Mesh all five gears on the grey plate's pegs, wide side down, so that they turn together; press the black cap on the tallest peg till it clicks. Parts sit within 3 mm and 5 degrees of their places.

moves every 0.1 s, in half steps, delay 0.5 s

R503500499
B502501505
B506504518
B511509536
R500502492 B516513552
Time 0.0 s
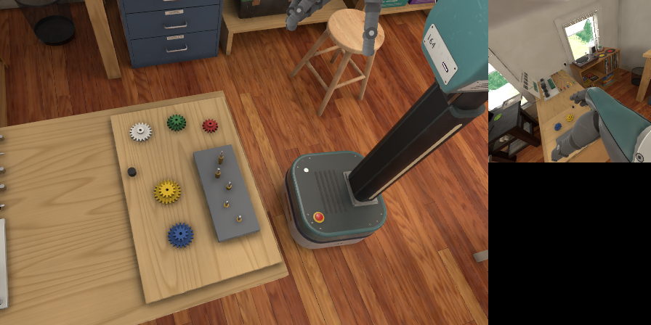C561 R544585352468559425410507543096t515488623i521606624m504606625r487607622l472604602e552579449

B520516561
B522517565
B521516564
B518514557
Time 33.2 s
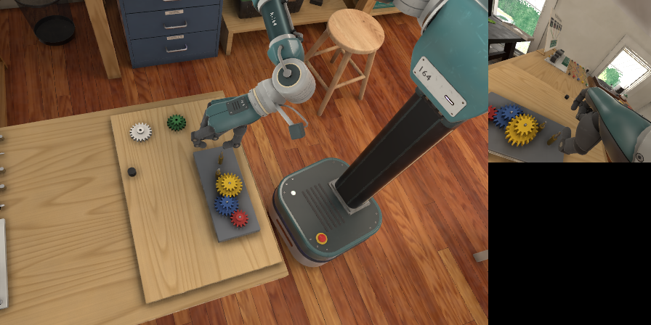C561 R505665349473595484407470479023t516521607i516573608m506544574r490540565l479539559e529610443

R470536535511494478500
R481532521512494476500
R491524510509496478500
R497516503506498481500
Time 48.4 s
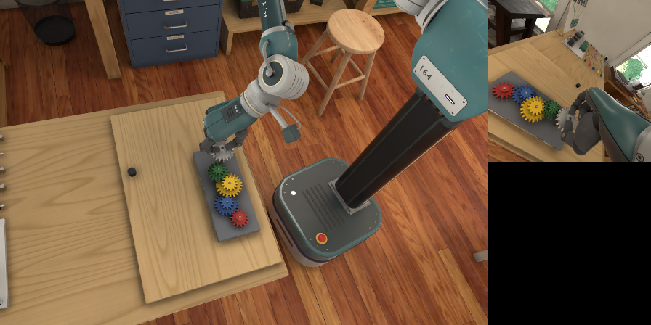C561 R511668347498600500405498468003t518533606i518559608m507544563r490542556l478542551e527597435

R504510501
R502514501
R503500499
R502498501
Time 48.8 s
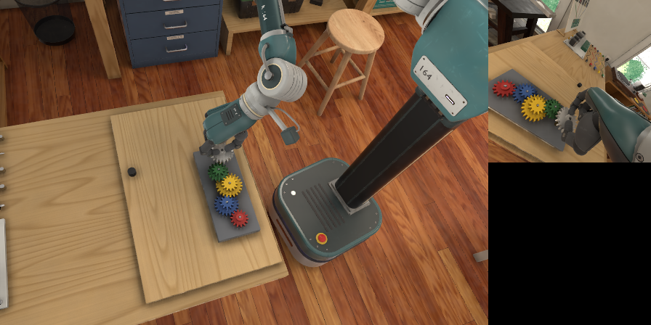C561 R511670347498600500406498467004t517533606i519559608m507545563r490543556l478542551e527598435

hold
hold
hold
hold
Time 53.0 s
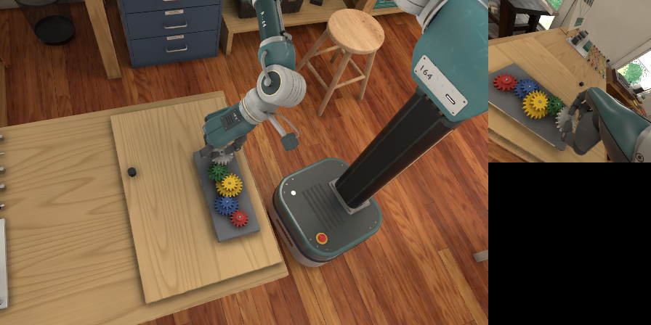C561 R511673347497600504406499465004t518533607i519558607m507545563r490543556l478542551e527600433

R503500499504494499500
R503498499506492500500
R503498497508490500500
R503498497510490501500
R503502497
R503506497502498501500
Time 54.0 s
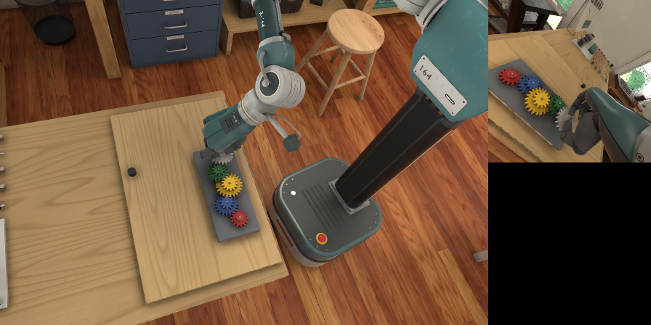C561 R511673347496599511410501457004t519533607i518558607m507545563r490543556l478542551e526599432

R503500499t500504498i501495498
R503498499t500501499i500499499
Rt500499500i500501500
R503494499t500498500
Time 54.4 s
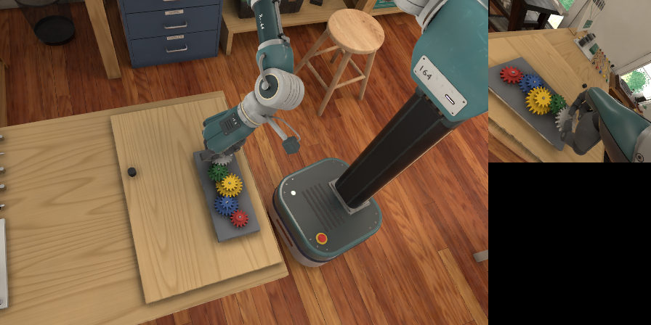C561 R511674347496599511410501457004t519533607i518558607m507545563r490543556l478542551e526600432

R502488501493500508500t500497501i500502500
R502480501487500515500t500497500i500503500
R495470503483502520500t499496500i499506500m500499504r500499502l500499501
R481462500480504523500t499499499i499504500m500499506r500499504l501498505
R458464495480502523500t499498499i499504500m500500506l500498504e506500521
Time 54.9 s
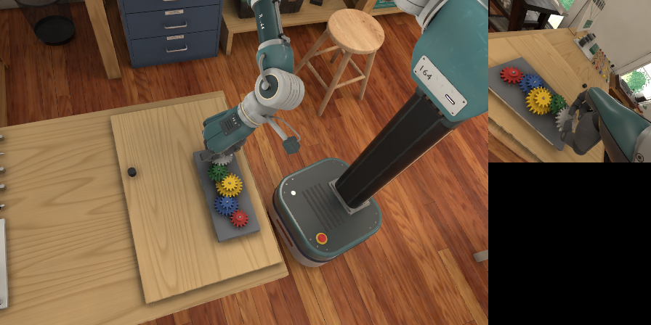C561 R511674347496599511410501457005t519532607i518559607m507545563r490543556l478542551e526600432

R434474490483502522500m500500506r500498507l501499505e504502514
R416488487486502517500t500499500m500499505l501499504e501510509
R410500485490502514500r500499504l501499504e499514497
R409510484491502508500r500500502l500500502e497512491
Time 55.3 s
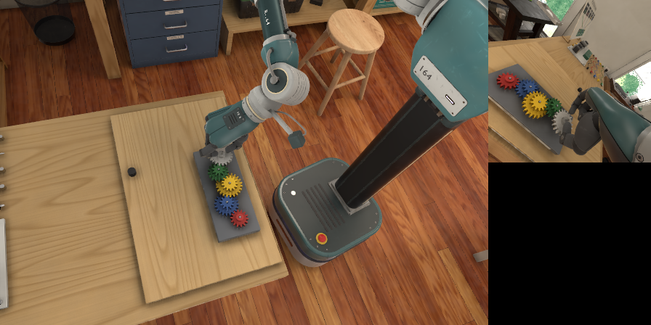C561 R510670347487599503410489458010t518528607i518563607m507545564r490543557l478542551e527600435

R409520484495502503500m500500501l500500501e495514482
R410530485499502496500e493514469
R414536486504502489500e493512460
R429540486507502483500e490510451
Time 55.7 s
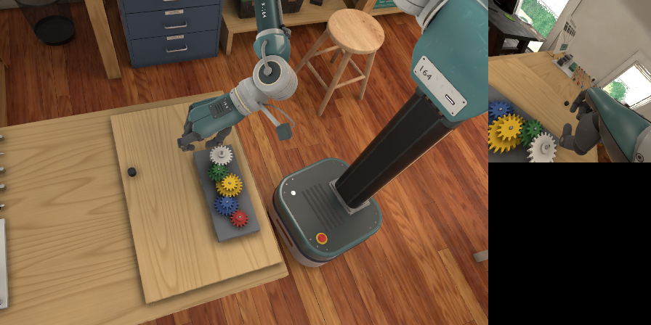C561 R496664345472596491412471462014t517527606i517567608m507544572r490540564l479539557e528601438

R447546490508502480500e492510445
R465542491510504476500
R479536493510504476500
R491526495510502476500
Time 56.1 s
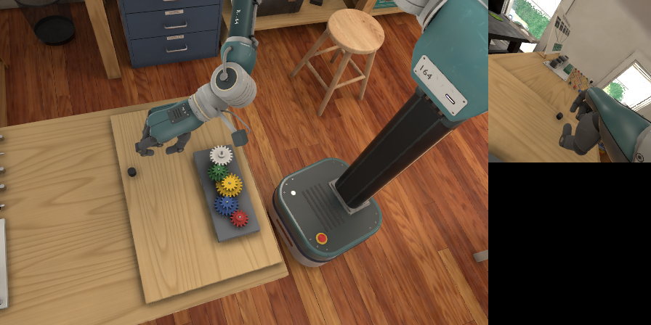C561 R475669342471595488412468464013t517527606i517567608m507543574r490540566l479539559e527603434

R499516497508500480500
R501504498505500489500
hold
hold
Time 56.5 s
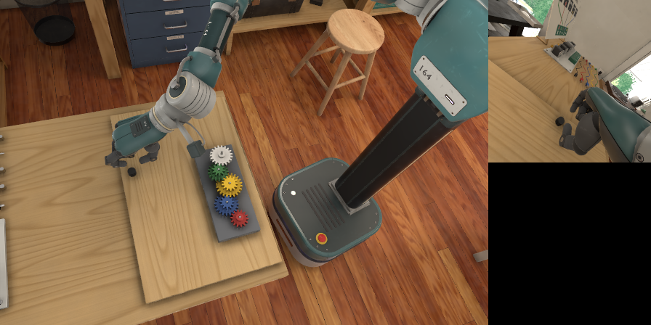C561 R463678340485599495408485465013t517527606i517567608m507543574r490540566l479539559e525605423

hold
R504508501
R504516501
R503518499
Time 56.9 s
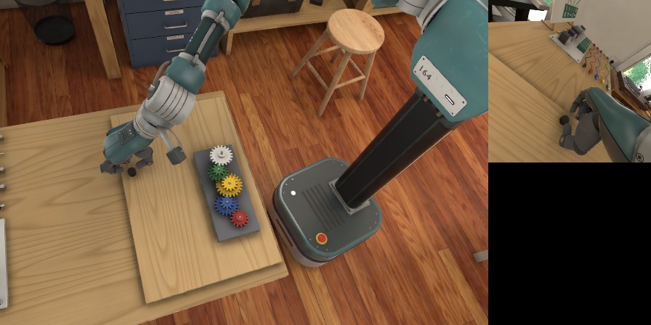C561 R461682340500600500406500465013t517527606i517567608m507543574r490540566l479539559e525606417

R503516497
R503512499
R504508501
hold
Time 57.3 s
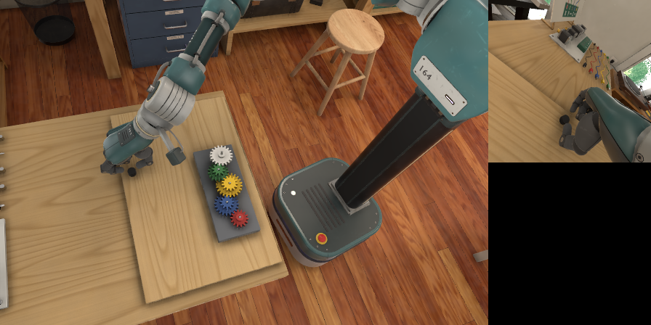C561 R461684340500600501406500465013t517527606i517567608m507543574r490540566l479539559e525606416

hold
R503498499
Rt500505500i501495500
hold
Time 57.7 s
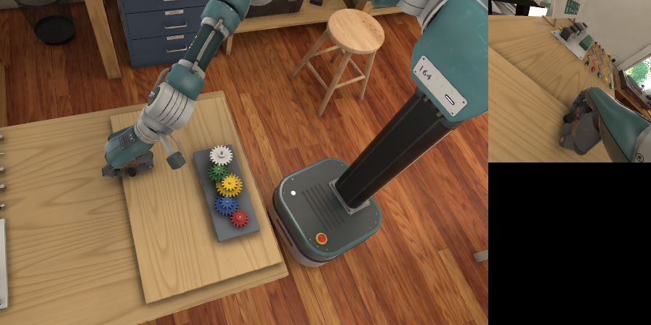C561 R461687340500600501406500465013t517527606i517567608m507543574r490540566l479539559e525609416

Ri501495500
Rt500502500i500495500
Ri500498500
Rt500501498i500497498m500500499r500500499
Rt500505497i501494497m500500497r500500497l500500498
Rt501508496i502492495l501500497
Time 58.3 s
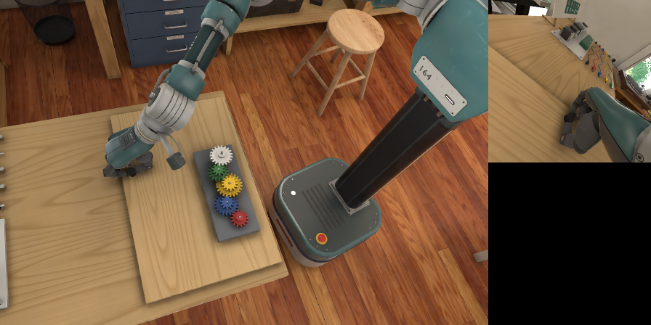C561 R461687340500600501406500465008t517530606i518563608m507543574r490540566l479539559e525609415

Rm500500497r500500497
Rt501509497i502490496m500500497r500500497l501501497
Rm500500497
Rm500500497r500500497l500500498
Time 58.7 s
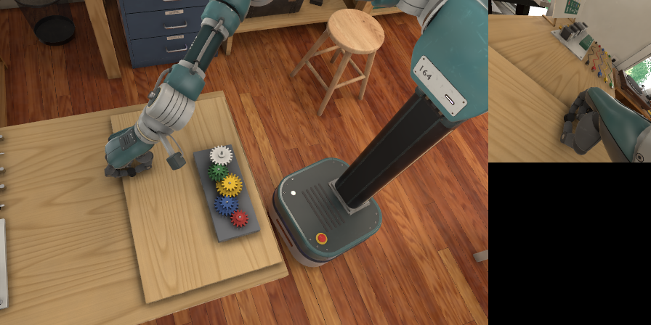C561 R461687340500600501406500465006t517531606i518561608m507543574r490540566l479539559e525609415

Rm500500497l500500498
R504494501m500500497r500501497l500500498
R504486501e500490500
R506474500i501490494m500501498r499501498l500501498e501482504
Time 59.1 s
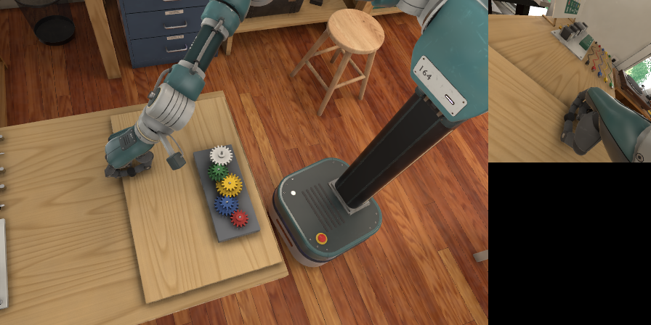C561 R461687340500600501406500465004t518533606i519560607m507544570r491540562l479539556e525609415

R513460500e499476510
R529448503
R548442507m500501499r500501499l500501499
R566444510
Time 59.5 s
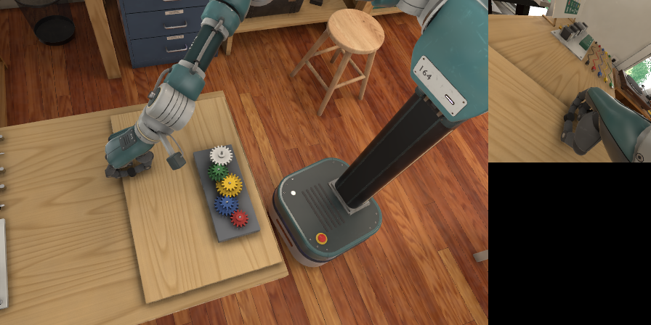C561 R461687340500600501406500465004t518533606i519560608m507544566r491540559l479540553e525609416

R579454514
R588466515501500498500e507470540
R590476513
R592484514
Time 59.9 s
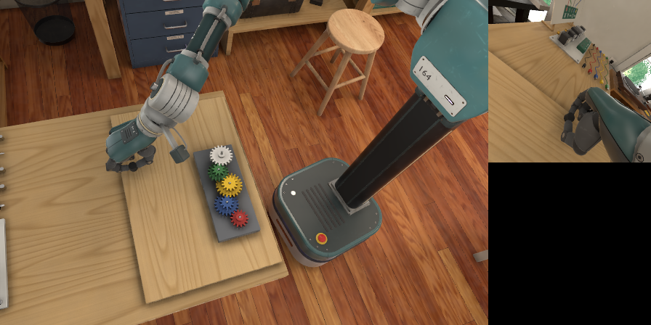C561 R464679340499600500406500465004t518533606i518560608m507545564r490541557l479541551e525603419

R594488514
R588490513e505490518
R576496511e503492509
R562500509e502498507
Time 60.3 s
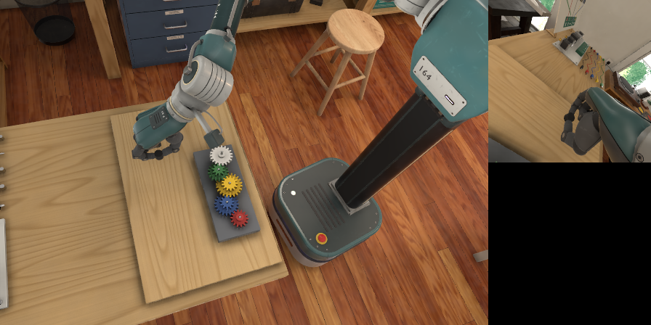C561 R480669343499600500406499465005t518533606i518560608m507545563r490542556l478542551e526596428

R551502505e501502504
R537502503500500500500e500502500
R524504503
R514504502
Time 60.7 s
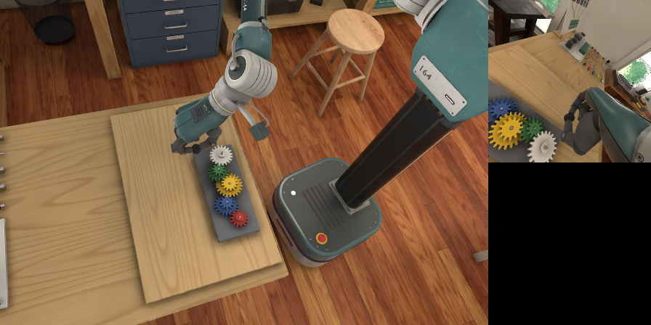C561 R499666346500600500406500465005t518533606i518560608m507545563r490542556l478542551e527593434

hold
hold
hold
R503500499
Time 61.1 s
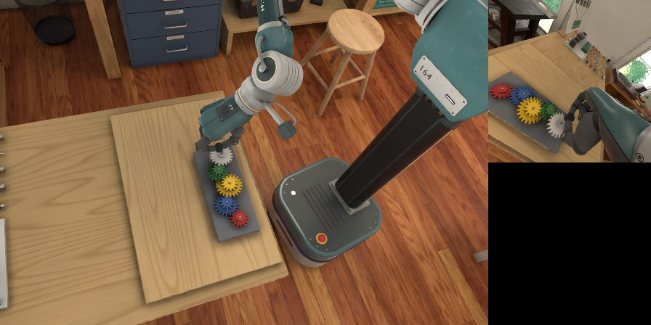C561 R510667348500600500406500465005t518533606i518560608m507545563r490542556l478542551e528593435

R503504497
R505508497
R504510499
R503510499
R503510499
